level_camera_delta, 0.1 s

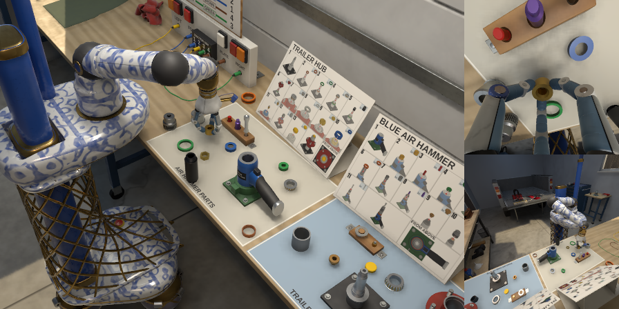R -74 1181 1415, 1 100 1, -31 1 -95, 28, tips 0 -20 146, 20 12 146, -19 11 146. Base. Camera 1231, 0 68 73, 100 0 0

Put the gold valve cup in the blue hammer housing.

R512463475500509500485t500512495i485491492m513493494 B500500500
